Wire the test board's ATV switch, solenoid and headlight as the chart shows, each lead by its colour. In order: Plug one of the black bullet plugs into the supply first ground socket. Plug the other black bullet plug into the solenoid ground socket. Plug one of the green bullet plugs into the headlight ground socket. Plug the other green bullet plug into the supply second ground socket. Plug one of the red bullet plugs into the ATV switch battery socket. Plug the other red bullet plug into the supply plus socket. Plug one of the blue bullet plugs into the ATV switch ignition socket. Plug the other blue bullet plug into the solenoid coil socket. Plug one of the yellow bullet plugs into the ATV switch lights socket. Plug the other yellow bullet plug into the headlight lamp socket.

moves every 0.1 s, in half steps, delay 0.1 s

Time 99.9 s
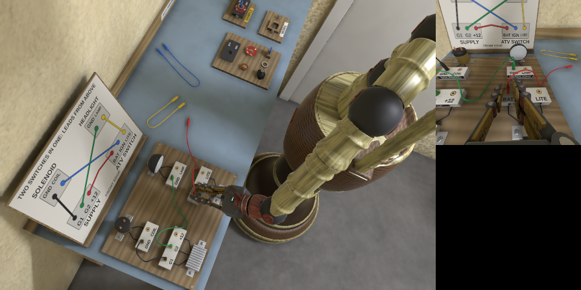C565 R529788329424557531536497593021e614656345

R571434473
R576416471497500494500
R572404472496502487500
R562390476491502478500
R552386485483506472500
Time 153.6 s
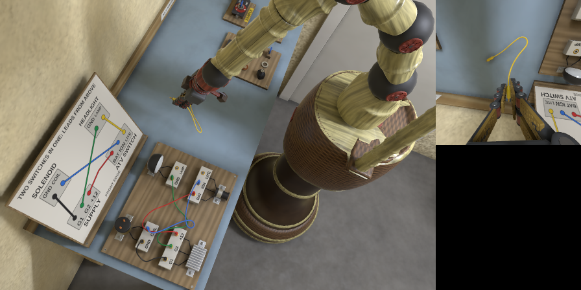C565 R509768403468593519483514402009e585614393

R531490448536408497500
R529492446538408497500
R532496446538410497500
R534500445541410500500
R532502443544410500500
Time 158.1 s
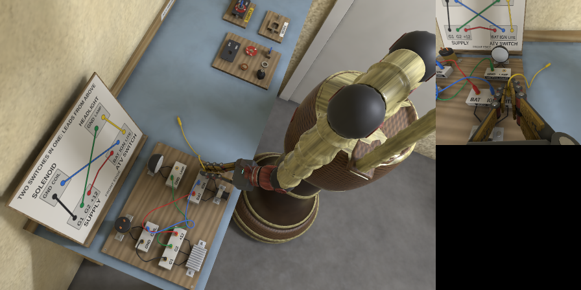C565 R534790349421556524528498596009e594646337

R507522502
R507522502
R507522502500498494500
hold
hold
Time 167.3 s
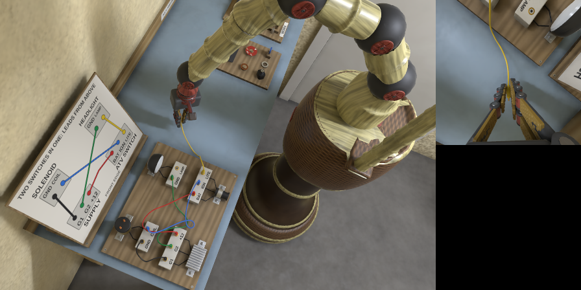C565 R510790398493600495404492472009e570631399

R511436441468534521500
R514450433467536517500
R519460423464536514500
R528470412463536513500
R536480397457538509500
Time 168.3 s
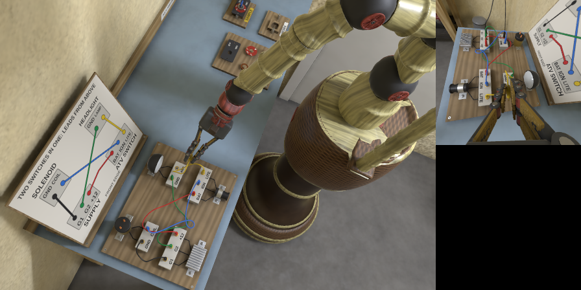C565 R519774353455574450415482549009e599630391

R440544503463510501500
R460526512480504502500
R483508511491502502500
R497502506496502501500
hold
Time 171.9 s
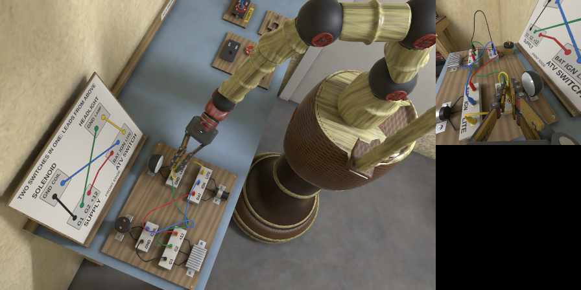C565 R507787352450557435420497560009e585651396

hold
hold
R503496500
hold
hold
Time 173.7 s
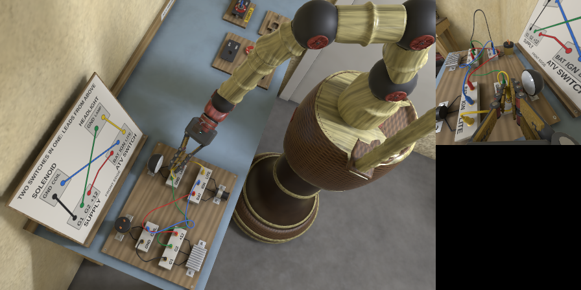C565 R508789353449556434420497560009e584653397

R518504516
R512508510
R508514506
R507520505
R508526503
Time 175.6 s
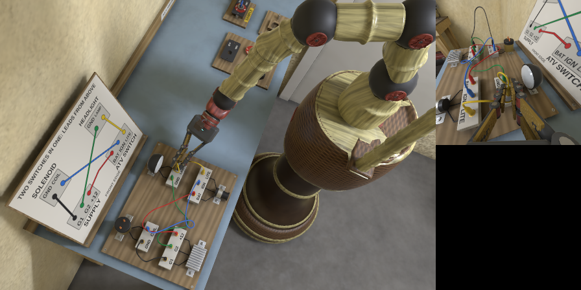C565 R509790355450557434419498559011e583654399

hold
R507496502
R515484513
R524470529
R539446548
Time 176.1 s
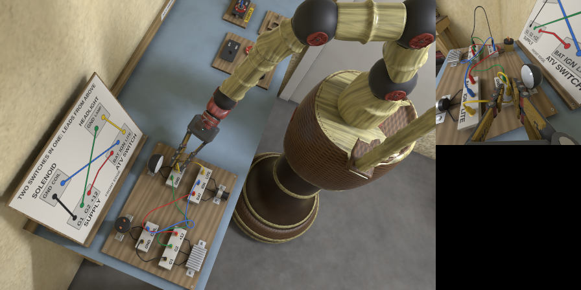C565 R510790356450557435419497559021e584653399

R550430560
R551412564504500496500
R548400562513500491500
R543386556522500485500
R543382553529500481500
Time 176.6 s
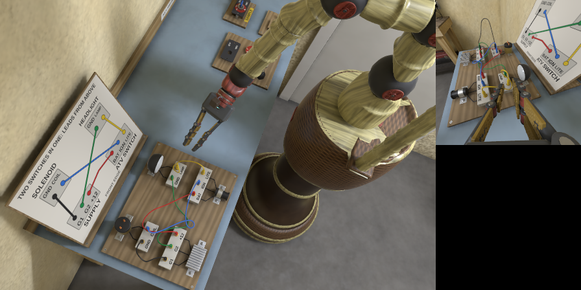C565 R521772370451561437420497560021e597634406

R545388561541502479500
R552404572550504478540
R553426573555506480540
R548446567553508484540
R533466551540506490540
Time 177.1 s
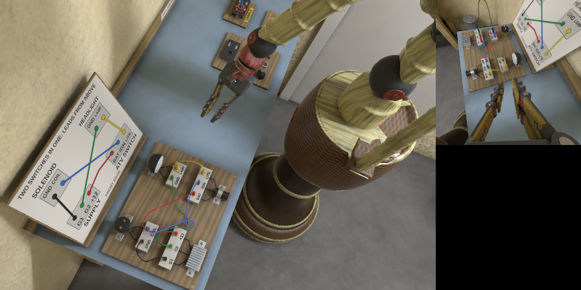C565 R534748386461585465421489560021e620603400

R518478532526504495540
R509490516513502496536
hold
hold
hold
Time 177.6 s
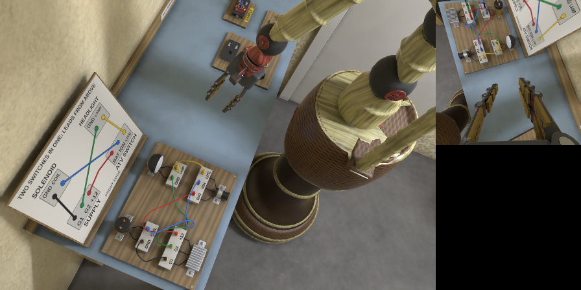C565 R538743393465593485423481560056e623594398

hold
hold
hold
hold
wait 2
R504498502
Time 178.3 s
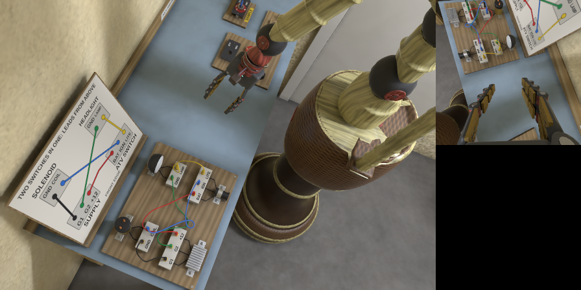C565 R538743393465593485422481560066e623593397

hold
R503498503
hold
hold
hold
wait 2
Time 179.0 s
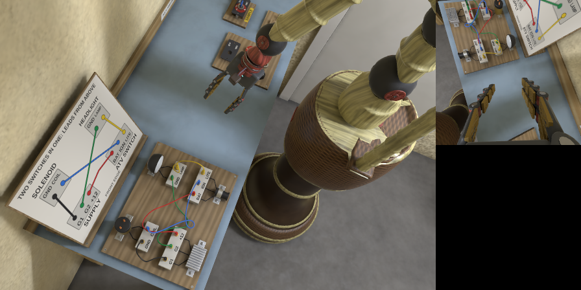C565 R538743393465593485422481560066e623594398

hold
hold
hold
hold
hold
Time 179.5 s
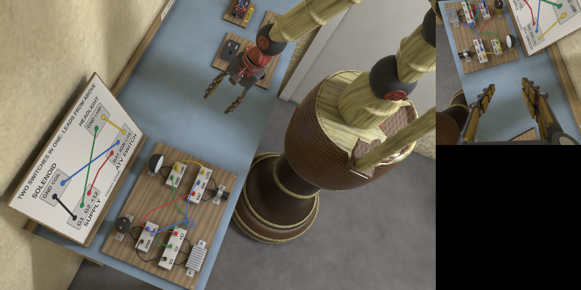C565 R538743393465593485422481560066e623594398

done
